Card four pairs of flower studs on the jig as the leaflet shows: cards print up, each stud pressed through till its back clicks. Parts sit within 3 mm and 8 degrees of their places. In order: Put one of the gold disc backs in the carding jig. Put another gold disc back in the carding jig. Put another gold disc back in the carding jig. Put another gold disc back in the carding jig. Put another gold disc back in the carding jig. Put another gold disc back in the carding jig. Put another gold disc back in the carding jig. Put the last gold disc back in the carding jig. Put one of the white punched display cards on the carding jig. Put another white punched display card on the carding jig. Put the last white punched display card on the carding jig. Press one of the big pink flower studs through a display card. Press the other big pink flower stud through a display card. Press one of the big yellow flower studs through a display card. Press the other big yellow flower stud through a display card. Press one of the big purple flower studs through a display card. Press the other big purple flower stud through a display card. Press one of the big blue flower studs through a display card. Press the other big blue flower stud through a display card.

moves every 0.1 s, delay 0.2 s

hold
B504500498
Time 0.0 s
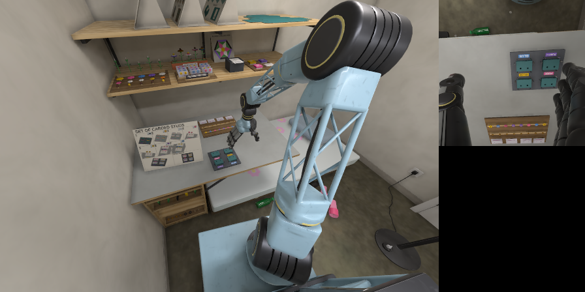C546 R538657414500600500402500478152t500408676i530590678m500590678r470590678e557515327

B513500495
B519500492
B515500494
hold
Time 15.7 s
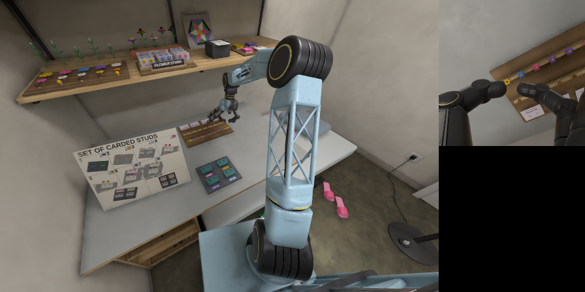C546 R513646451495600501400495505015t500480658i530623658m500518660r470624657e548529350

hold
R500501501500498500500
R499502503500496500500
R499504505500493500500
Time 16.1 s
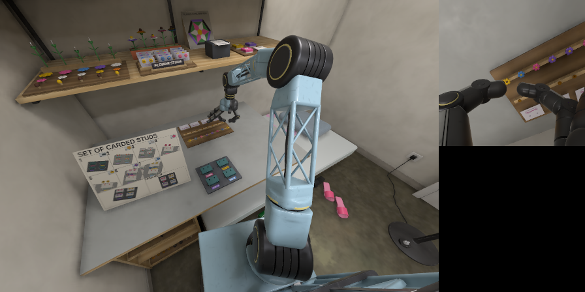C546 R513647451495600501400495505015t500480658i530623658m500518660r470624657e548529350

R498505507500490500500
R498506509500487500500
R497507511500485500500
R497508512500483501500
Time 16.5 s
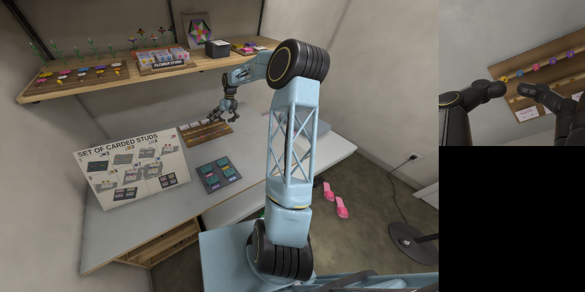C546 R513648454495600500401495490015t500480658i530623658m500518660r470624657e549533354

R496509513500482501500
R497509513500482500500
R496509514500482500500
R496509513500482500500
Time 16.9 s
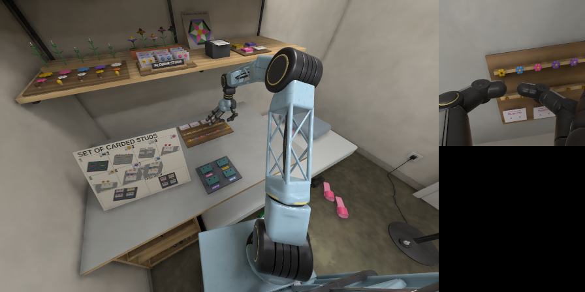C546 R511651458495600498406494468015t500480658i530623658m500518660r470624657e551537359

R496509513501482500500
R496509513501482500500
R496509513500482500500
R496509514500482500500
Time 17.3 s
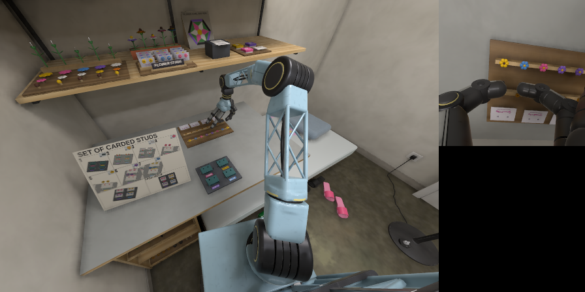C546 R510655464495600497418495443015t500480658i530623658m500518660r470624657e552545365

R495508513500482500500
R496508513501482500500
R497509513501482501500
R497509513500482500500
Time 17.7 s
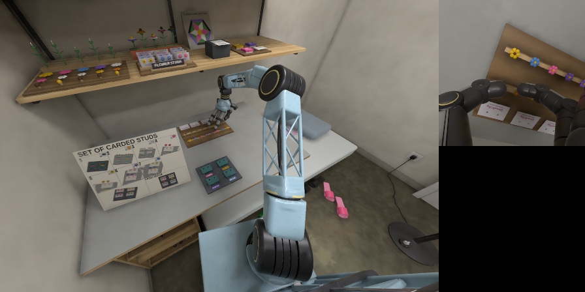C546 R508659470497600495436494423015t500480658i530623658m500518660r470624657e551553371

R497508512500483500500
R496507510500485500500
R497506508501488500500
R498506507501492500500
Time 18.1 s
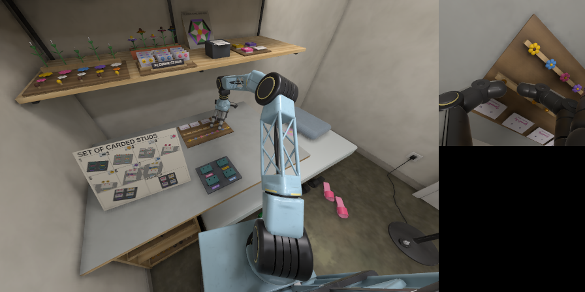C546 R507662475497600494459494409015t500480658i530623658m500518660r470624657e551560376

R498506504500494500500
R499506503
R499506501
R500503500501500500500
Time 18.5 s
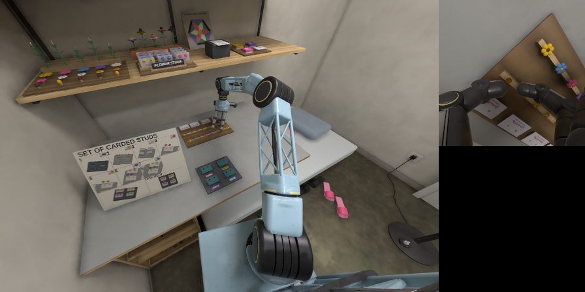C546 R506665478498600494470494405015t500480658i530623658m500518660r470624657e549566379

hold
hold
hold
R501501500
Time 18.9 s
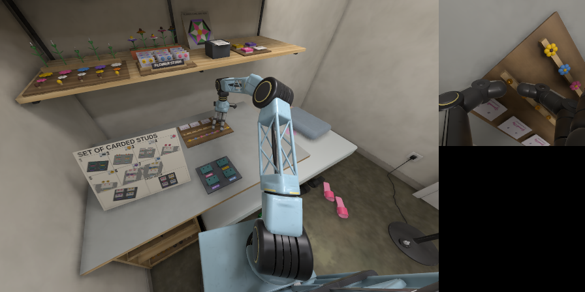C546 R506666478498600495470495405015t500480658i530623658m500518660r470624657e550566379

R501503500
R501505501
R501506501
R501505501499500499500
R501503500
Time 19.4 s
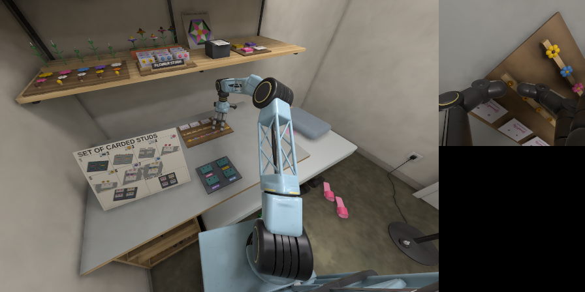C546 R506668478498600495470495405015t500480658i530623658m500518660r470624657e550566380

R500501500500500500500
hold
Rt500503500m500497500
Rt500505500m500496500
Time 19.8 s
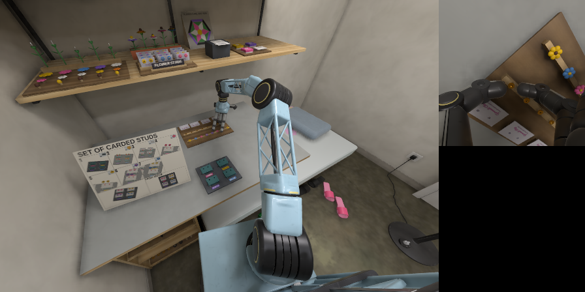C546 R507669479499600494470494405014t500480658i530623658m500518660r470624657e549567380

Rm500496500
Rt500504500m500495500
Rt500504500m500495500
hold
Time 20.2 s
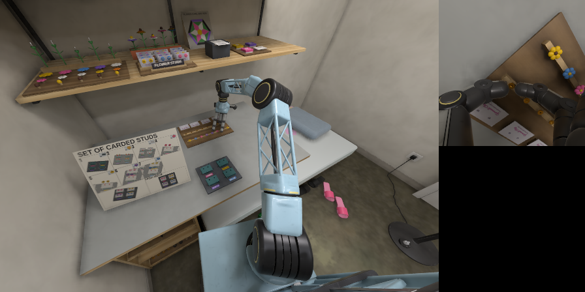C546 R507669478499600494470494405007t500484658i530623658m500514660r470624657e549567380

Rt500501500m500499500
Rt500500499i500500499m500499499r500498502
Rt500499499i500498501r500495504
Rt500501499i500498502m500498499r500493505
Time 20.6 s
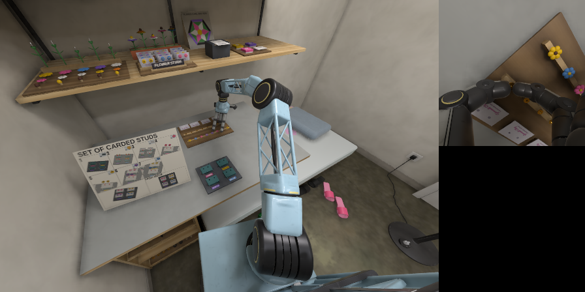C546 R507668479499600494470494405002t500486658i530623658m500511660r470624657e549567380

Rr500494505
Rt500501500i500502498r500496503
Ri500501499
hold
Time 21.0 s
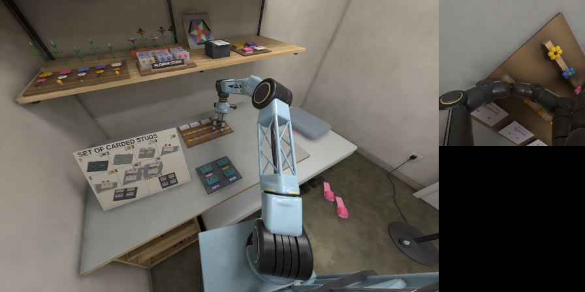C546 R507669478499600494470494405001t500486657i530620662m500511659r470618663e549567380

R500498500r500499501
R500496500
R500493500
R500491499
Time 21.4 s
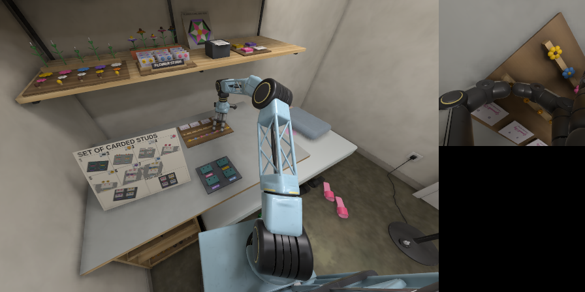C546 R507668478499600494470494405001t500486657i530617664m500510659r470616664e549567380

R500489499
R498488494
R496487484
R493488472
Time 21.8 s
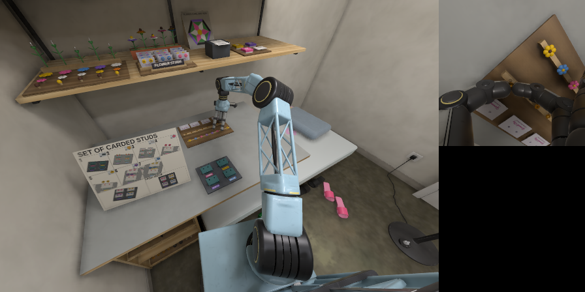C546 R507664478499600494470494405001t500486657i530617664m500510659r470616664e549565379

R491491462
R489494455499500500500
R489495451
R488495450499500501500
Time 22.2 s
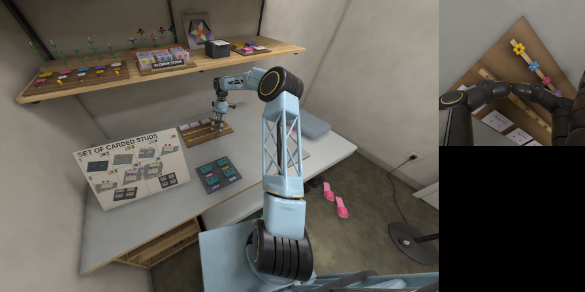C546 R503660462499600495470495405001t500486657i530617664m500510659r470616664e552551370

R488495450
R489495449498500501500
R488495449
R488496450
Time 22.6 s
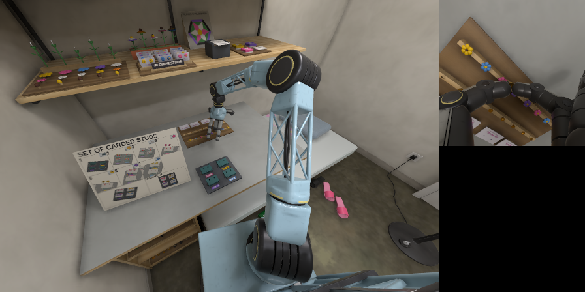C546 R498658444498600495470495405001t500486657i530617664m500510659r470616664e553540361

R488497450
R487498449
R487498449498500500500
R488499449
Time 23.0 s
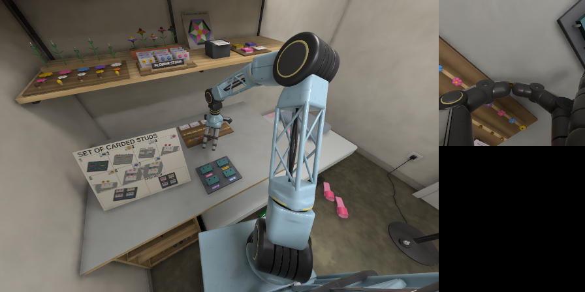C546 R492657422498600494471494405001t500486657i530617664m500510659r470616664e552529349

R488501450
R487501450
R487501450499500501500m500499500
R488501450
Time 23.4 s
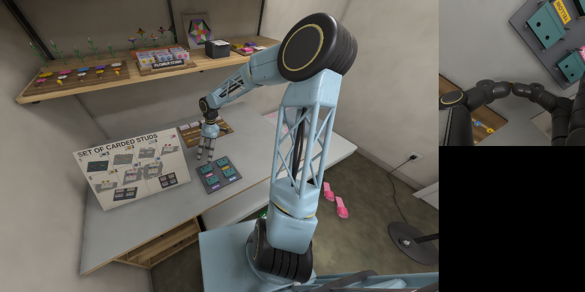C546 R487657400498600493470493405001t500486657i530617664m500510659r470616664e550520338

R489501451
R490501456498500500500
R491502464t500501500
R493505474
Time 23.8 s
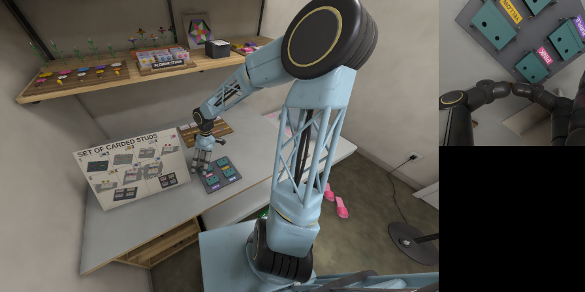C546 R481658379498600493471493405000t500486657i530617664m500510659r470616664e546513326

R495508483
R498509491
R500508497m500498499
R500505499
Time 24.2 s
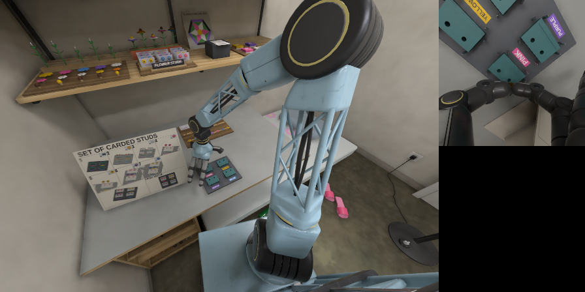C546 R479661368498600492470492405000t500486658i530617664m500510660r470616664e544511321

R500502500
hold
hold
hold
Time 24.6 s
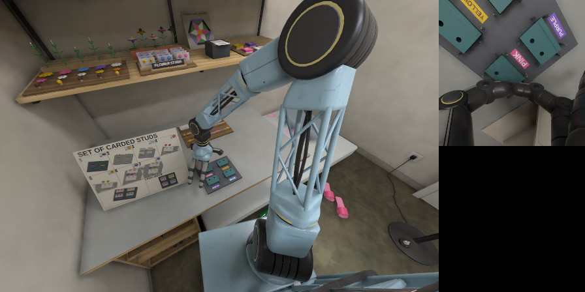C546 R479663368498600492471491405000t500486658i530617664m500510660r470616664e543511323

R497500502
R495500504
R495501504
R497502503
hold
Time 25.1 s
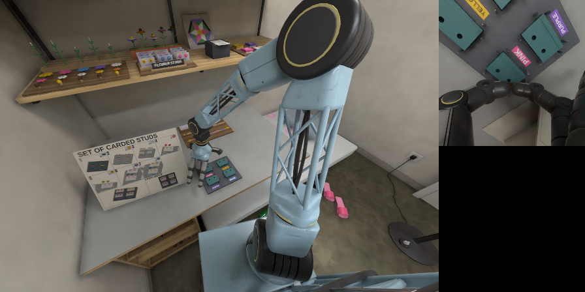C546 R477663369498600491470491405000t500486658i530617664m500510660r470616664e543512324

R500500500501500501500
hold
hold
R500501501
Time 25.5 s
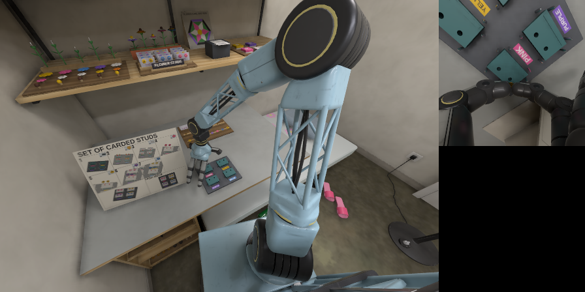C546 R477663370497600492471492405000t500486658i530617664m500510660r470616664e543512325

R500502500
R500504500
R500504500
R501504500
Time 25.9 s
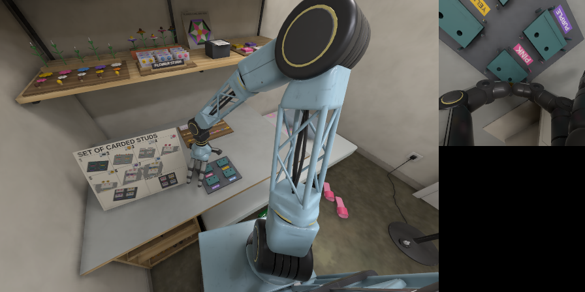C546 R477664369497600492471492405000t500486658i530617664m500510660r470616664e543512325

R501504500
R500505500
R500505500
R500504499
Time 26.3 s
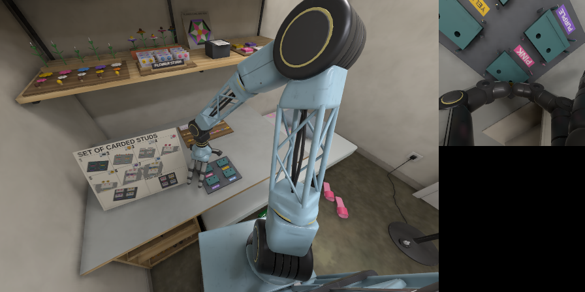C546 R477666370497600492471492405000t500486658i530617664m500510660r470616664e542513327

R500504499
R500503500
R500502500
hold
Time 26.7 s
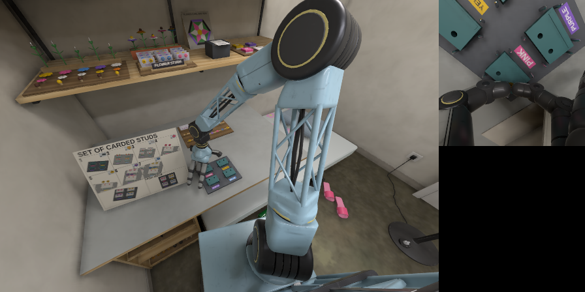C546 R477668369497600492471492405000t500486658i530617664m500510660r470616664e542514328

hold
Ri500501499m500499500
Rt500499500i500501500m500499500
Rm500501500
Ri500501499
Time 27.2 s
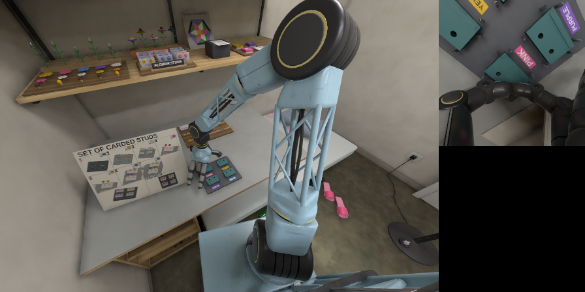C546 R477668370497600492471492405000t500486658i530616664m500510660r470616664e542514328

Rt500498500m500502500
Rt500497500i500498502m500502500
Rt500493500i500499501m500506500r500501500
Rt500492501i500504497m500506500r500505496
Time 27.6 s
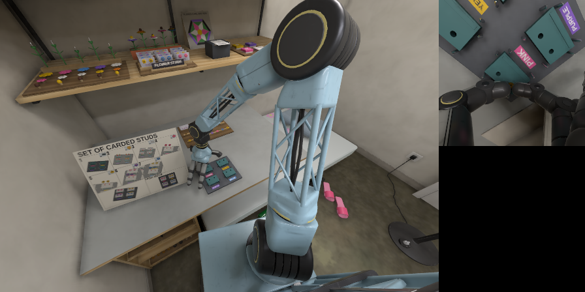C546 R477668369497600492471492405002t500485657i530617664m500511660r470616664e542514328

Rt500492501i500506495r500506495
Rt500494501m500503500r500506495
Ri500505495r500505496
Ri500503497r500503497
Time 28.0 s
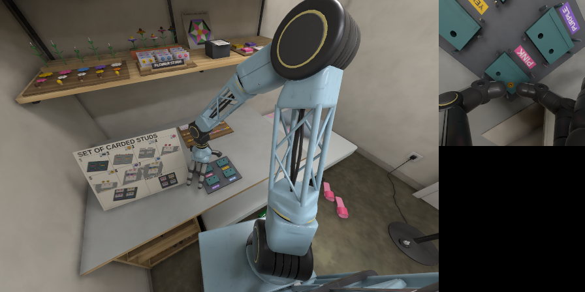C546 R477668369497600492471492405014t500479657i530620661m500516660r470620661e542514328

R500499500i500503497
R500498500t500499501i500503497r500501499
Rt500502501r500503497
Rt500504500r500503497
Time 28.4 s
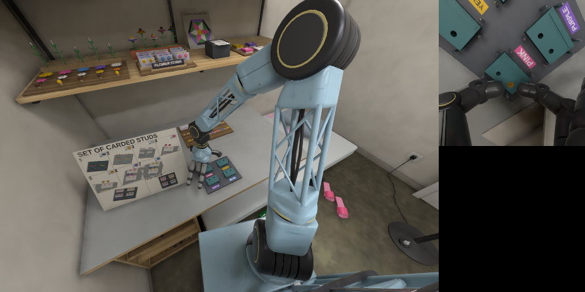C546 R477667369497600492471492405018t500476658i530621661m500517660r470621660e542514328

Ri500503497r500504496
Rr500503497
Ri500503497r500503497
R500496500i500503497
R500491500i500506494
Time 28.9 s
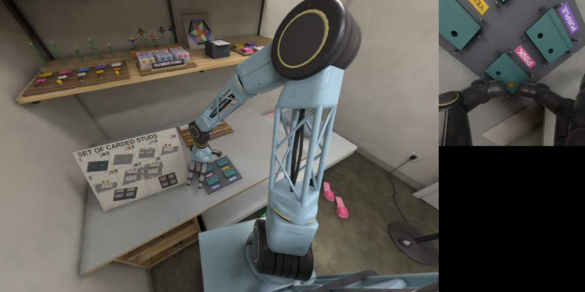C546 R477667369497600492471492405015t500479658i530619662m500517660r470620661e542514328

R501485503r500503497
R502479509r500503497
R505480521r500503497
R508487535500499499500r500503497
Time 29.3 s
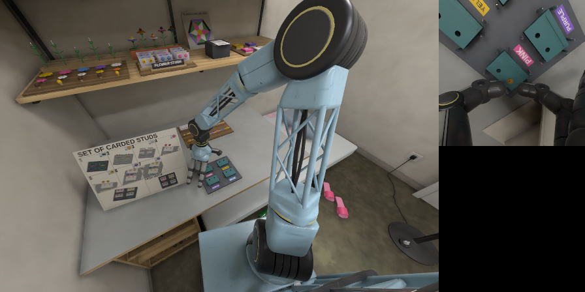C546 R477663370497600492471492405014t500480658i530618662m500517660r470618663e543512324

R511494548
R512497553
R512499554501500500500
R511500554r500506495
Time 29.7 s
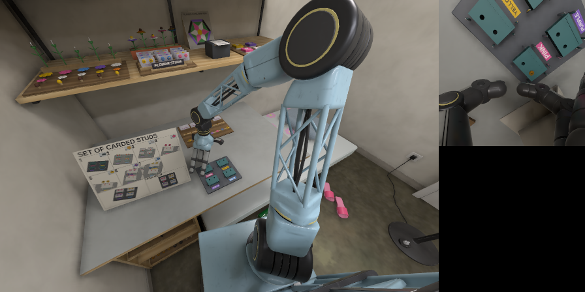C546 R481657386498600492471492405014t500480658i530619662m500517660r470616665e547516332

R511501554
R511501555
R510502555501500499500r500505496
R510502555r500505496
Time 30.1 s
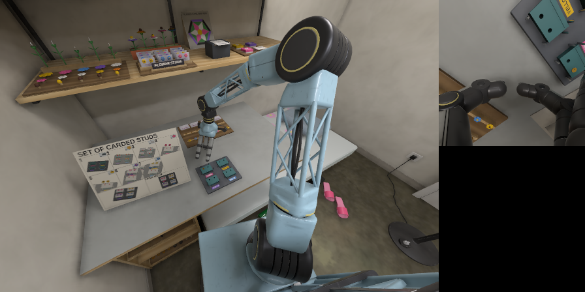C546 R486657410497600492472492404014t500480658i530619662m500517660r470618663e550525345

R509503554502500499500r500505496
R509504554r500505496
R508504554
R508505555
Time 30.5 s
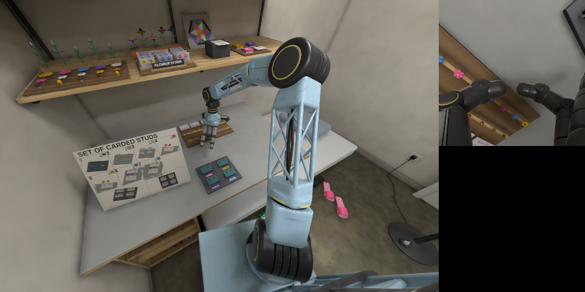C546 R491658433498600493472493404014t500480658i530619662m500517660r470622659e550536358

R508505554
R507505553502501500500r500502498
R506505548
R505506540
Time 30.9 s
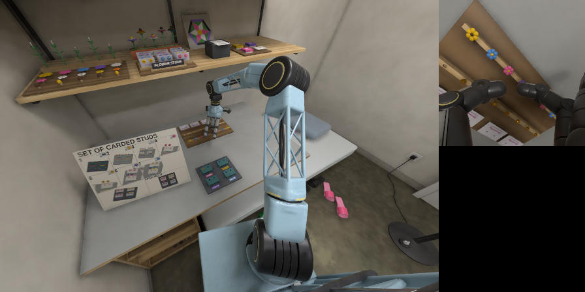C546 R494659454498600493471493404014t500480658i530619662m500517660r470623659e549547367

R503508529
R502510518r500503497
R500510509
R500509503
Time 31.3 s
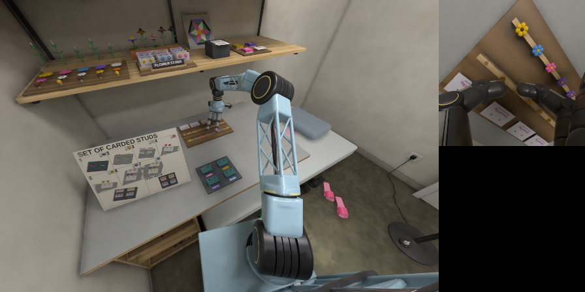C546 R497662471498600493470493405014t500480658i530619662m500517660r470623659e546560376

R500506500
hold
hold
hold
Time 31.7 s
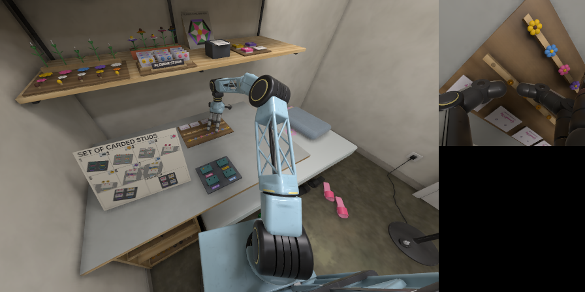C546 R497666474498600494470494405014t500480658i530619662m500517660r470622659e545563378

R500501500
R500503500
R500505500500500499500
R500506500
R500505500
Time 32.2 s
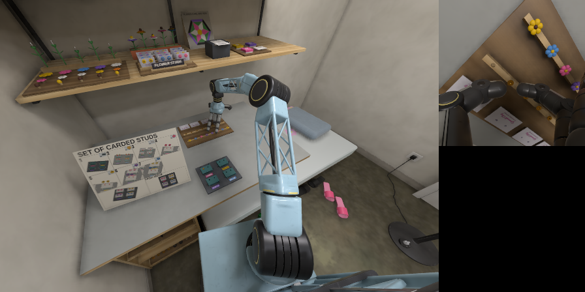C546 R497667474498600494470494405014t500480658i530619662m500517660r470622659e545564379

hold
hold
Rt500502500m500499501r500502498
R500500500t500505500m500496501
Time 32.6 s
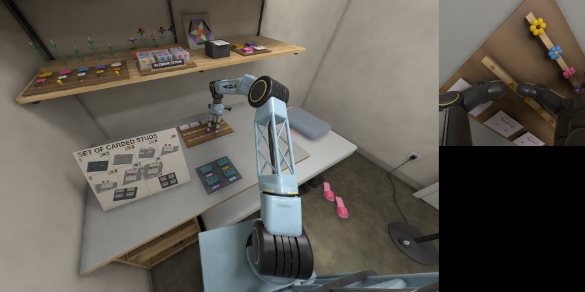C546 R497668474499600494470494405014t500480658i530619662m500517660r470622659e545564379

Rm500495500
Rt500505500m500495500r500503497
Rt500504500m500494500
Rt500504500m500495500
Rt500501500m500498500
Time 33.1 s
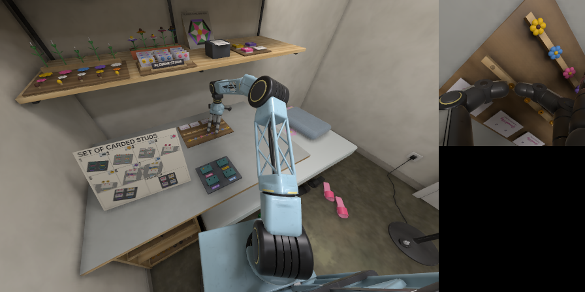C546 R497669474499600494470494405004t500485658i530619662m500513660r470621660e545564379

Rt500500499i500505496m500498498r500502498
Ri500503497r500501499
Rt500501499i500502499m500497498r500500499
Rm500498500r500500499
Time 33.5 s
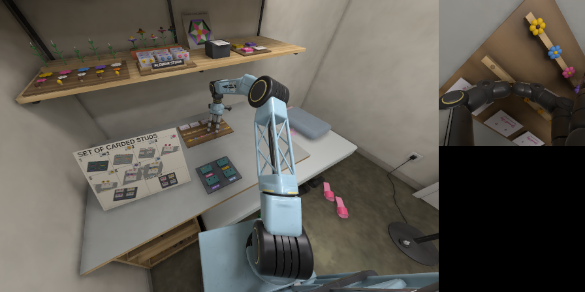C546 R497668474499600494470494405001t500486658i530620661m500510660r470620661e545564379

hold
Ri500499501r500503498
Ri500496503m500498499
R500499500
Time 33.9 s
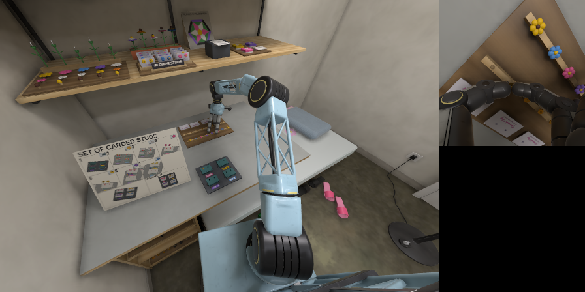C546 R497668474499600494470494405000t500486657i530620661m500510660r470615665e545564379

R500497500i500499500
R500494500i500499501
R500492500
R500490500
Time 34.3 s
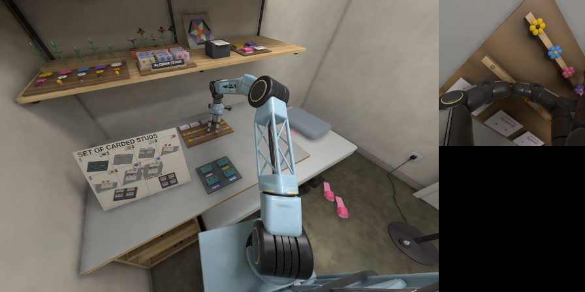C546 R497668474499600494470494405000t500486658i530617663m500510660r470618663e545564379

R500488497
R501487487i500501499
R503489474
R505491462
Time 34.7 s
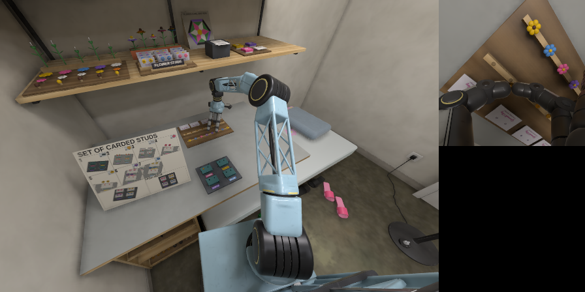C546 R497664473499600494470494405000t500486658i530616664m500510660r470618663e545562377

R506493453i500499500e520464474
R507494448499500501500e520464471
R508495445
R507495445
